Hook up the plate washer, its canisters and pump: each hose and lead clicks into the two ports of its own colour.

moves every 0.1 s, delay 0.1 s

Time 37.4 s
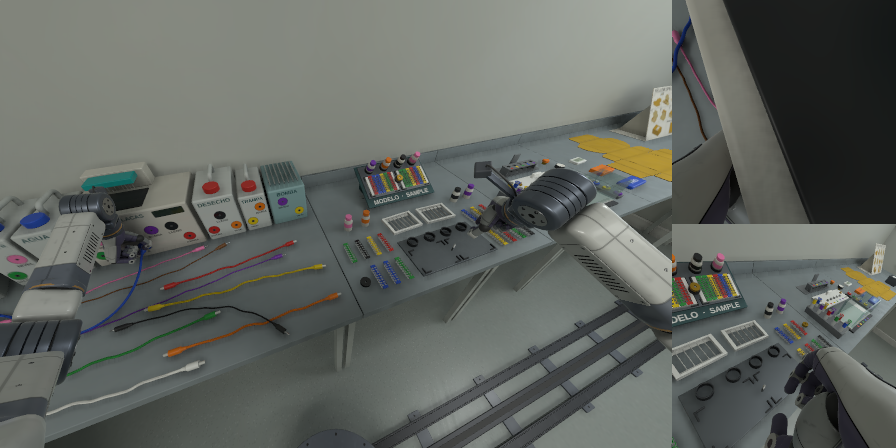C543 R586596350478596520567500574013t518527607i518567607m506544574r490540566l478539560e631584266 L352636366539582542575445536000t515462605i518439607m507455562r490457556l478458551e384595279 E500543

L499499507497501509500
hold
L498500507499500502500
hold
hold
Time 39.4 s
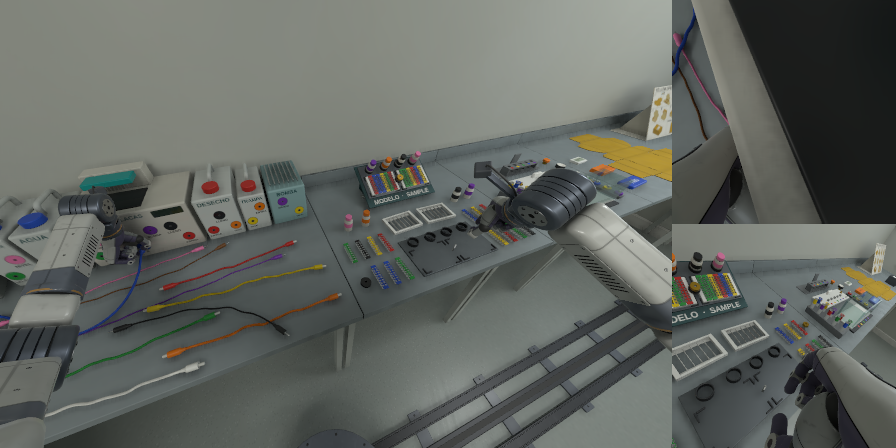C543 R586596350478596520567500574013t518527607i518567607m506544574r490540566l478539560e631584265 L352636364535584540578450537000t517462605i518439608m507455562r490457556l478458551e384596276 E500543

L500499499
hold
hold
hold
L500500500
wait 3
L500500499t503480487i505524485
L500499498t501494497i502508497
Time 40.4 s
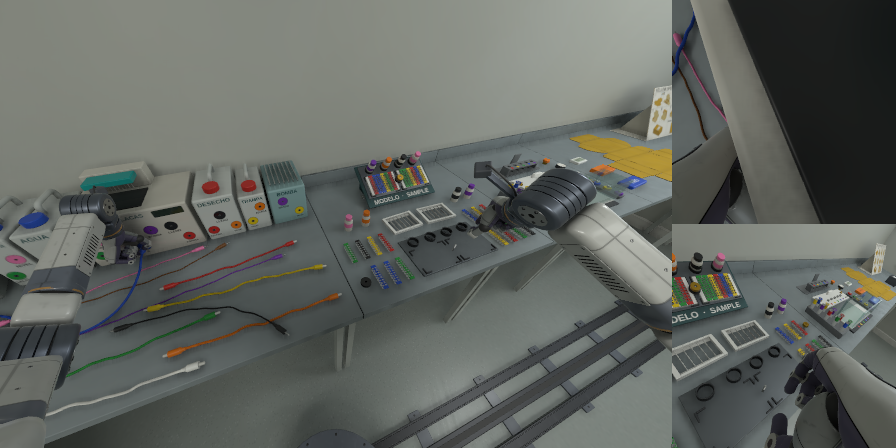C543 R586596350478596520567500574013t518527607i518567607m506544574r490540566l478539560e631584265 L352636365535584540578450537000t516462605i518439608m507455562r490457556l478458551e384596277 E500543

Lt500501500i500499500
L501500498t500503500i499497500
Lt500506499i499495499m500500501
Lt500510500i499493499m500501505r500500503l500500503
Lm500502507r500501504l501502505
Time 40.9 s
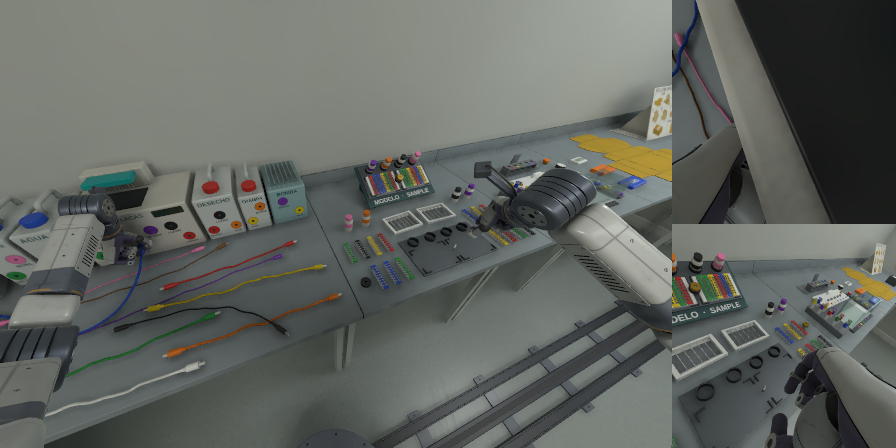C543 R586596350478596520567500574013t518527607i518567607m506544574r490540566l478539560e631584265 L352636364535584540578450537006t516467605i518435608m507455563r490457556l478458551e384596277 E500543

Lt501505501i500499500m500502508r500502507l501503504
Lt501501501m500500506l501502504
Lm500499505r500500503l500500502
Lr500500502l500500502
Lr500500502l500500502
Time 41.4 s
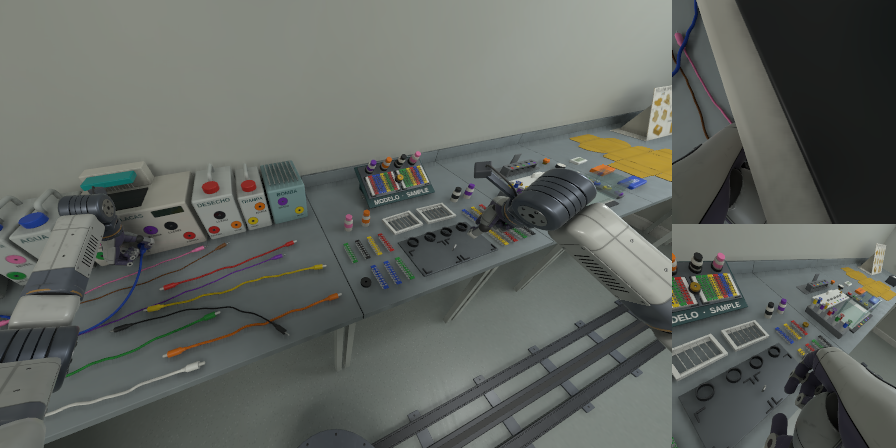C543 R586596350478596520567500574013t518527607i518567607m506544574r490540566l478539560e631584265 L352636364535584540578450537013t517473606i518433608m507456573r490459563l478460557e384596276 E500543

L499499500
L499495496
L499490491500501500500r500501501
L500483484499503501500
L502477477499506502500
L505472468499510504500
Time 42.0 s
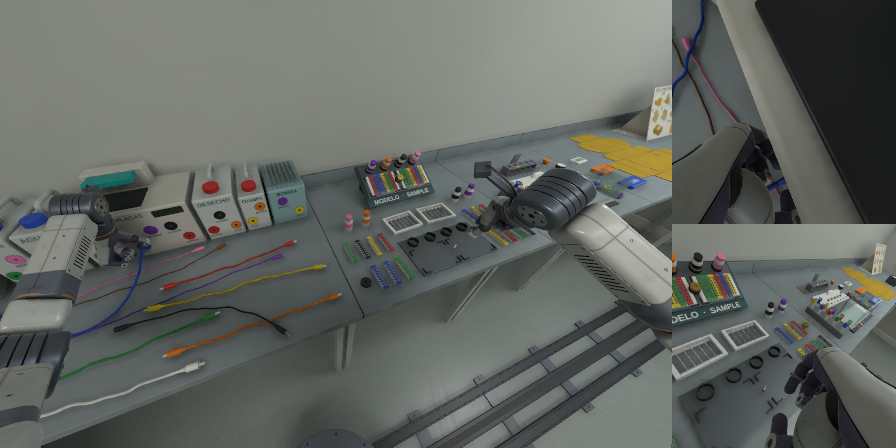C543 R586596350478596520567500574013t518527607i518567607m506544574r490540566l478539560e631584265 L352632361536585540579450536013t517473606i518433608m507456574r490460566l478461559e382596273 E500543

L509472462499514505500
L511475458499517506500
L512479455500518506500
L513483452500518506500
L514486450500519506500
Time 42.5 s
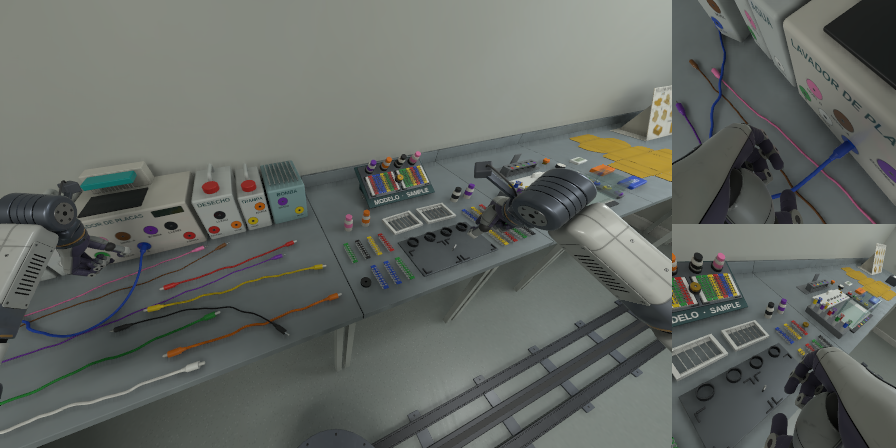C543 R586596350478596520567500574013t518527607i518567607m506544574r490540566l478539560e631584265 L356619342535588531590459516013t517473606i518433608m507456574r490460566l478461559e372595253 E500543

L514489450500519506500
L513491450501519506500
L512493450502518506500
L511493448502518506500
L511492448502518506500
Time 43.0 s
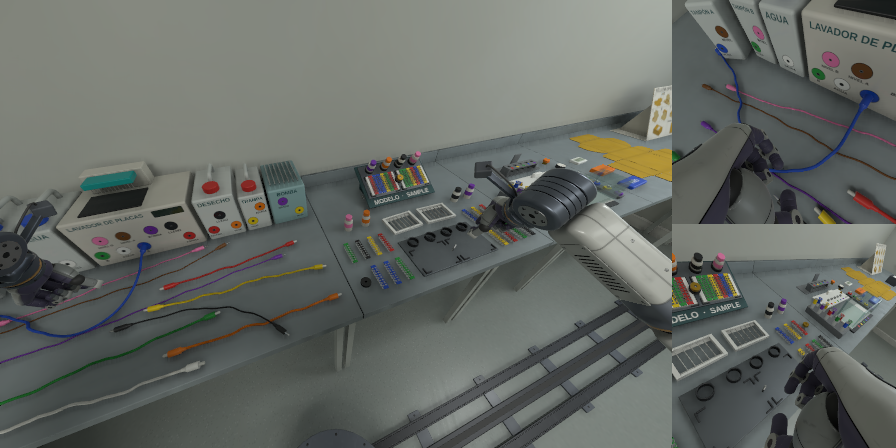C543 R586596350478596520567500574013t518527607i518567607m506544574r490540566l478539560e631584265 L363614316533592521594469486013t517473606i518433608m507456574r490460566l478461559e372598227 E500543

L512492448502519506500e524516451
L512493448503519506500e524506445
L512493449503518506500e529505446
L512492449504518506500e536510452
L512492449504518505500e542513457
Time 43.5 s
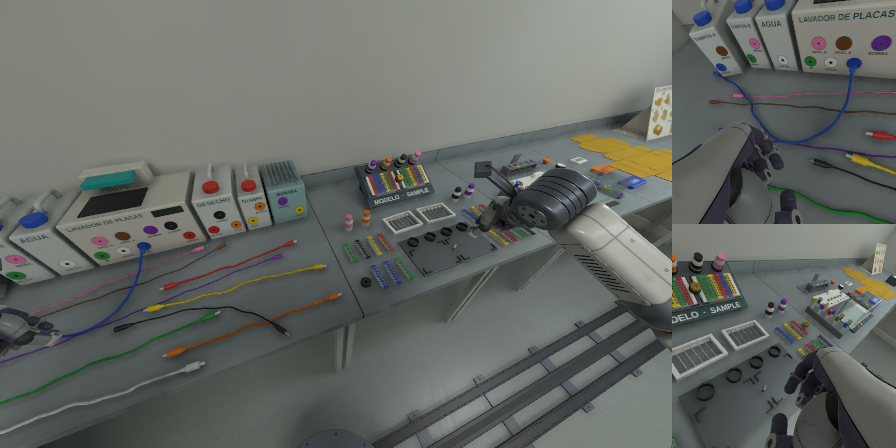C543 R586596350478596520567500574013t518527607i518567607m506544574r490540566l478539560e631584265 L369610290529594516587481455013t517473606i518433608m507456574r490460566l478461559e385605202 E500543

L512493449504518504500
L512493449504518504500
L512493449505518504500
L512493451505518504500
L510494456505516503500
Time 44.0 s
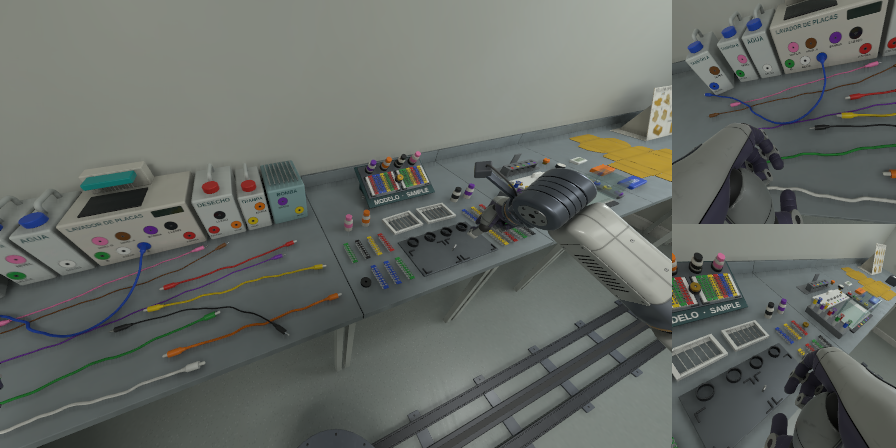C543 R586596350478596520567500574013t518527607i518567607m506544574r490540566l478539560e631584265 L375606264525596515571493430013t517473606i518433608m507456574r490460566l478461559e408611183 E500543

L508495464504513502500
L506497474502509501500
L504498482501506501500
hold
hold
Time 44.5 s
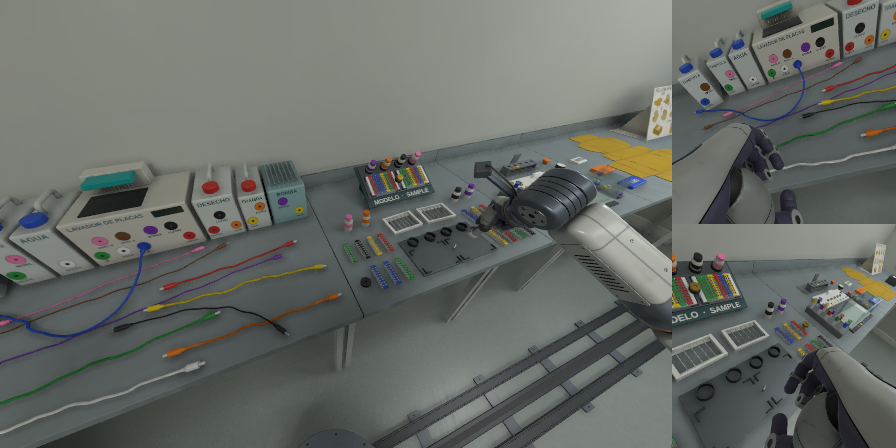C543 R586596350478596520567500574013t518527607i518567607m506544574r490540566l478539560e631584265 L379604248524596516555500417013t517473606i518433608m507456574r490460566l478461559e423611176 E500543

L500500500
hold
hold
B502496494
B505486480
B510473462
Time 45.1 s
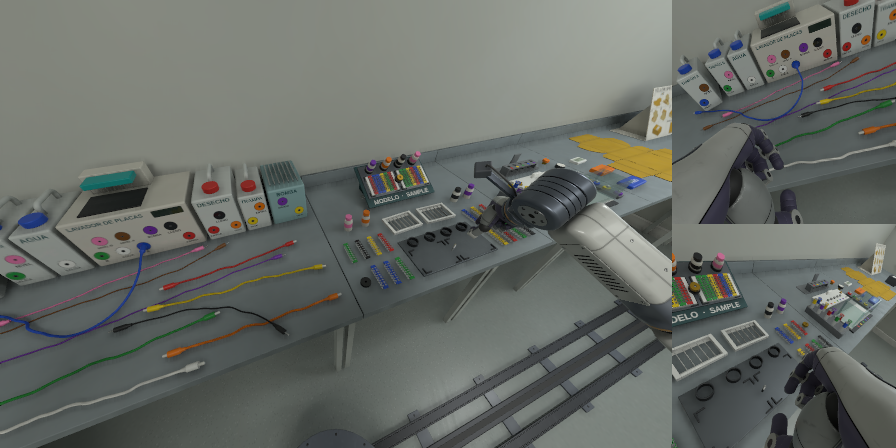C543 R586596350479596520567500574013t518527607i518567607m506544574r490540566l478539560e632584265 L379604247525596516555500416013t517473606i518433608m507456574r490460566l478461559e424611176 E500543

B516462447
B519458440
L503499502500500500500 B520460441
B518468451
B512479468
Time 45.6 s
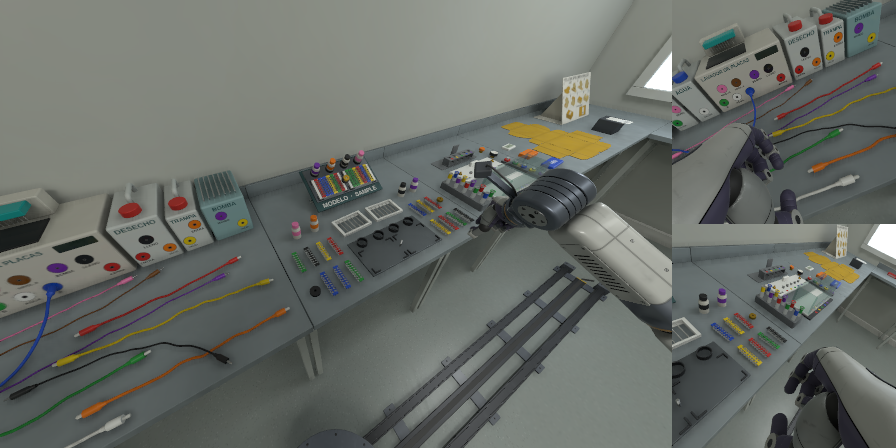C543 R586596350478596520567500574013t518527607i518567607m506544574r490540566l478539560e630584264 L379603247524596516555500416013t517473606i518433608m507456574r490460566l478461559e422611175 E500543

B505492486
hold
hold
hold
hold
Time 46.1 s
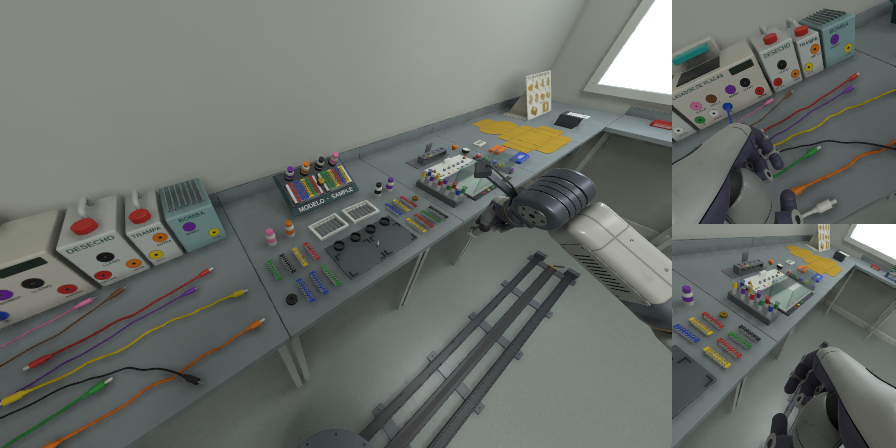C543 R586596350478596520567500574013t518527607i518567607m506544574r490540566l478539560e632584265 L379604247525595516555500416013t517473606i518433608m507456574r490460566l478461559e424611175 E500543

hold
hold
hold
hold
hold
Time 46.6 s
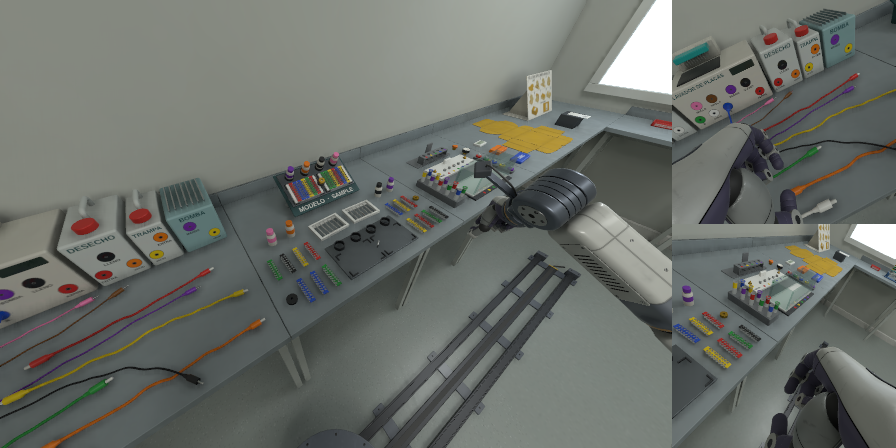C543 R586596350478596520567500574013t518527607i518567607m506544574r490540566l478539560e631584265 L379604247525595516555500416013t517473606i518433608m507456574r490460566l478461559e423611175 E500543

hold
L500505500
L500513500
L500523500
L501532500
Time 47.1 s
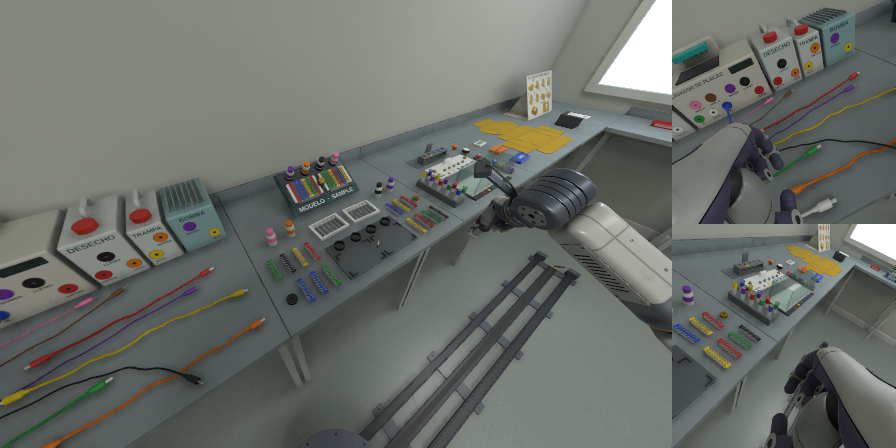C543 R586596350478596520567500574013t518527607i518567607m506544574r490540566l478539560e631584265 L379606247525595516555500416013t517473606i518433608m507456574r490460566l478461559e425612176 E500543

L501541500
L501547500
L501546500
L501538500
L501528500
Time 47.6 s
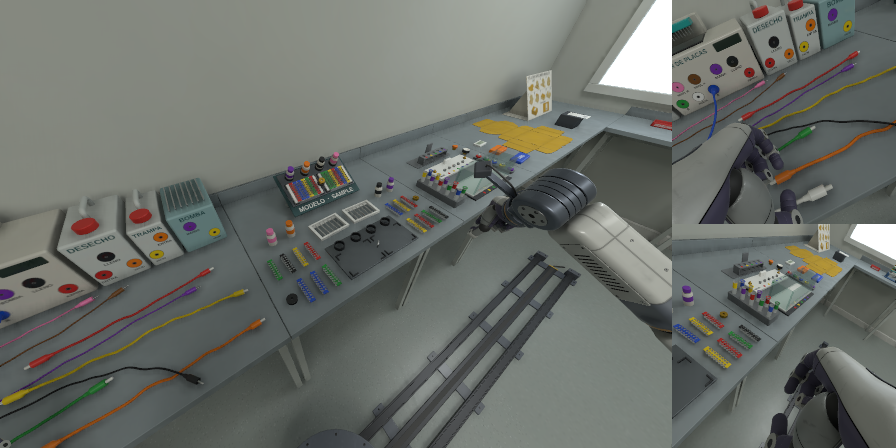C543 R586596350478596520567500574013t518527607i518567607m506544574r490540566l478539560e631584265 L379626247525595516555500416013t517473606i518433608m507456574r490460566l478461559e439619180 E500543

L500518500e510501501
L500509500e504498498
hold
hold
hold
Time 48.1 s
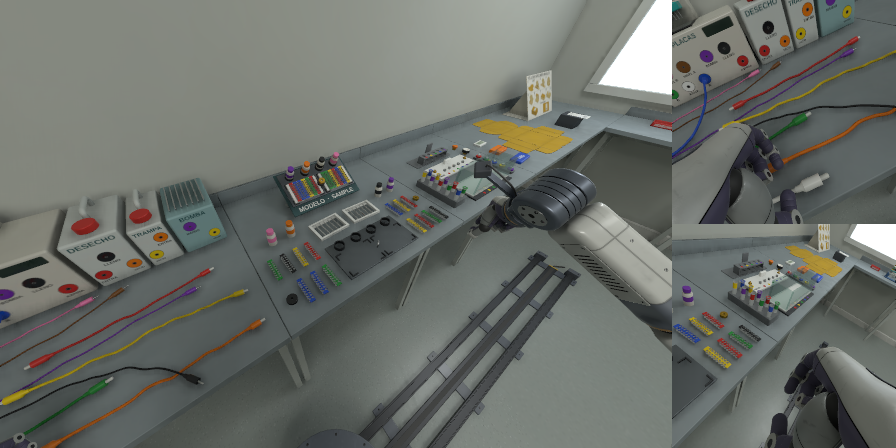C543 R586596350478596520567500574013t518527607i518567607m506544574r490540566l478539560e631584265 L380635247525595516555500416013t517473606i518433608m507456574r490460566l478461559e444620180 E500543

hold
L502503502t500496500i500504500e502498498
L505508504t501493498i501507498m500500499r500500499e505496495
L508515506500501500500t500497500i500503500m499500500r500500501e508493492
L509519507t500492497i501507497m500500499r500500499l501500499e508491490
L508519506500501501500t500501501i500499501m500500501r500500501l501500501e506489488
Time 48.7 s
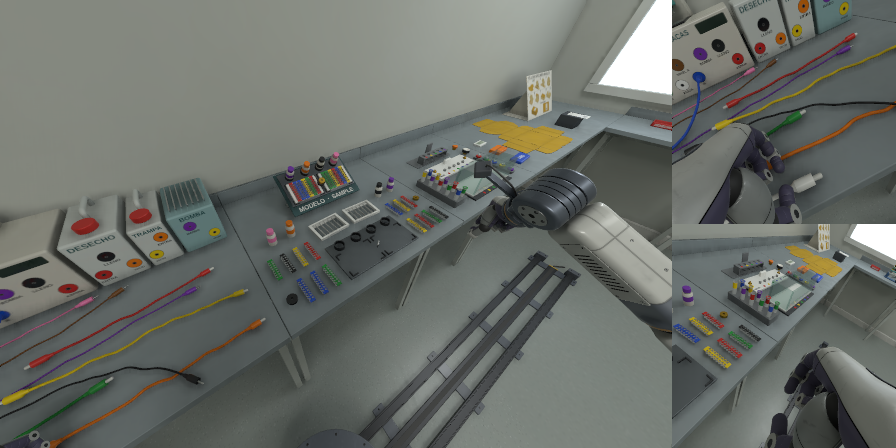C543 R586596350478596520567500574013t518527607i518567607m506544574r490540566l478539560e631584265 L382639249525595516554500416006t518468606i518438607m506456574r490460566l478461559e446618179 E500543

L505518503t500496498i501506498m500500499r500500498l500500499e504489488
L502512501t500504502i499497502m500500501r500500501l500500501e500489490
L501508500e499491492
Li499496502r500500501
hold
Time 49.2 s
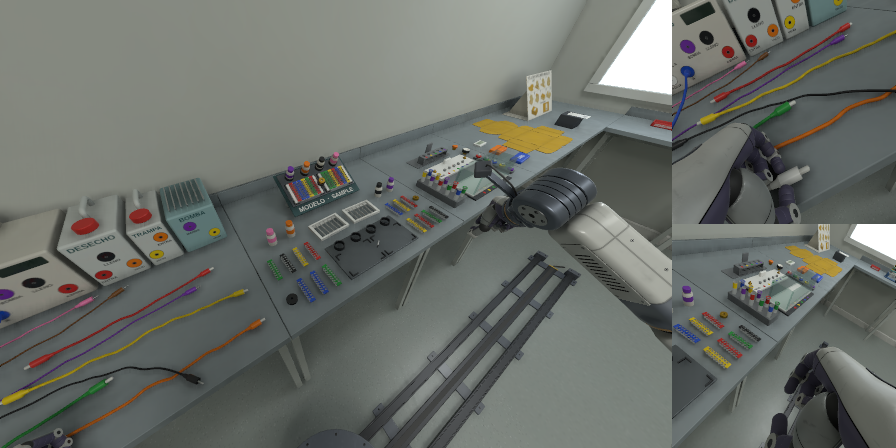C543 R586596350478596520567500574013t518527607i518567607m506544574r490540566l478539560e631584265 L383645250524596516553500415006t518468606i518438608m506456574r490460566l479461560e447613173 E500543

L500500501i500499500
hold
L500500500
Lt500495500i501505500
Le497494495
Li501505500
Lt500497497i500505497r500500499
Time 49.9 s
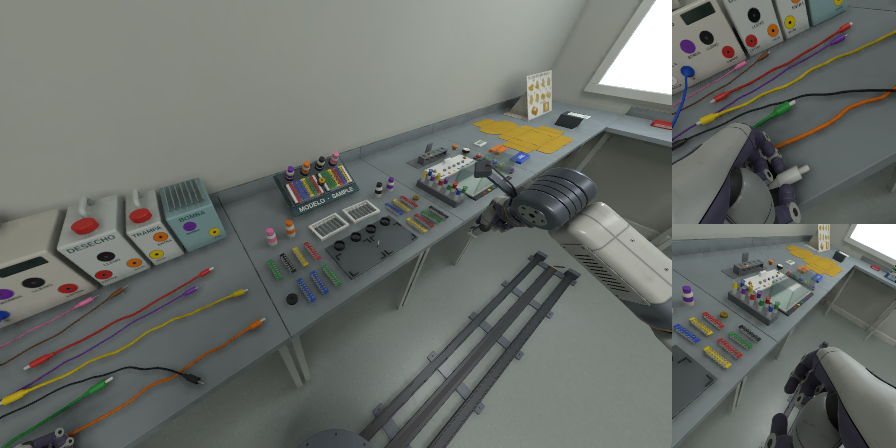C543 R586596350478596520567500574013t518527607i518567607m506544574r490540566l478539560e631584265 L383645250524596516553500416003t518466607i518440608m506456574r490460566l479461560e447612172 E500543

Lt502484490i503516489m500500497r500500497l500500498
Lt504474481i506525480
L500501500t505472478i507526478m500500497r500500497l501500497e498496497
Lt504472479i507527478m500500497r500500497e496493494
L500501500t504472479m500500497r500500497l501499498e495492493
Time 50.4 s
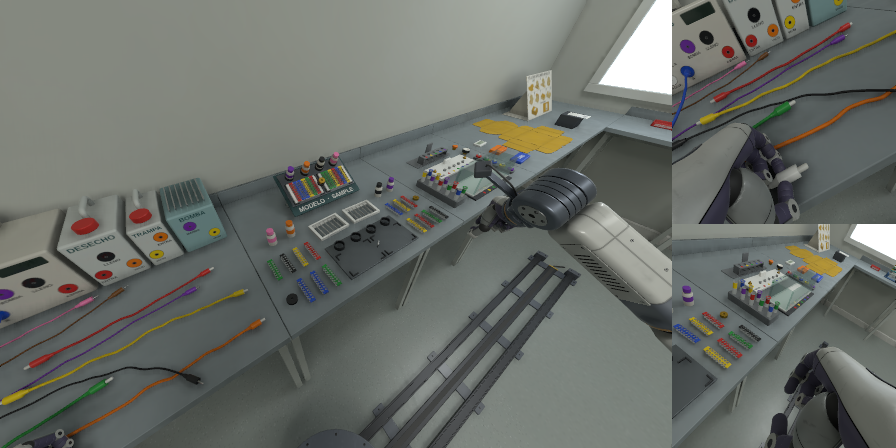C543 R586596350478596520567500574013t518527607i518567607m506544574r490540566l478539560e631584265 L383645250524596516553500415000t519464605i518441607m506456571r490460564l479461558e446611171 E500543

L500502500i507528478m500500497r500500497l501500498e495491493
Li507528477m500500497r500500497l500500498e496493495
hold
L499497500m500500497r500499497l500500498e495495496
L498490501e493494496
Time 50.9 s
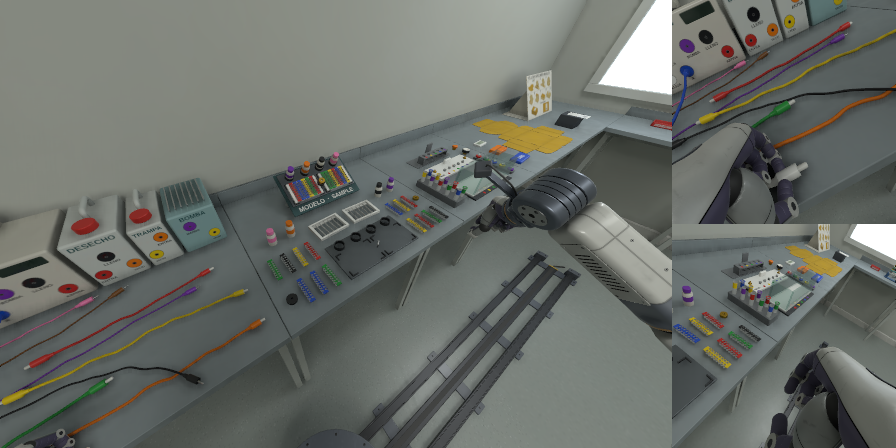C543 R586596350478596520567500574013t518527607i518567607m506544574r490540566l478539560e631584265 L383646250524596516553500415000t519463605i518440607m507456567r490460559l479460554e444608168 E500543

L495480502m500500497l500499498e488496498
L490471503e481496499
L483467506500499499500m500499498r499499499e470495499
L475466509499497499500e461496503
L467471512499494499500r500499499l500499499e461508514
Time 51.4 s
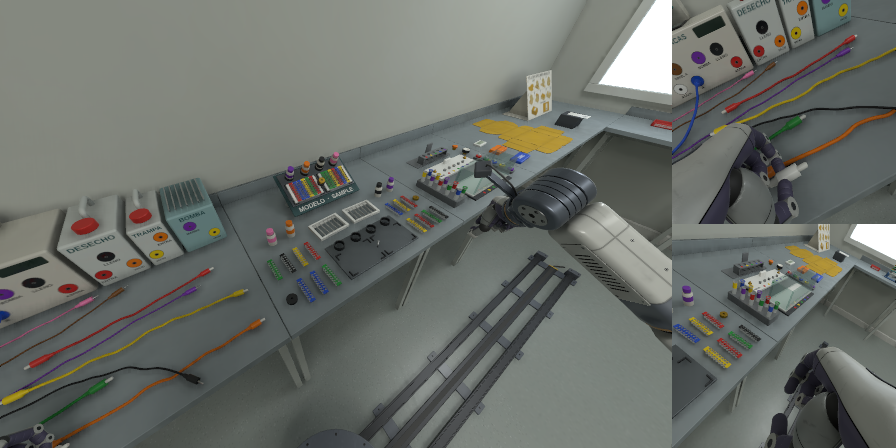C543 R586596350478596520567500574013t518527607i518567607m506544574r490540566l478539560e631584265 L379635252524596516554500416000t519463605i518440607m507456563r490459557l478459552e437605167 E500543

L463478513499490499500e462512520
L462487513498486499500e466509519
L464493513497483499500r500498499
L466497512497481499500
L467499512497480499500
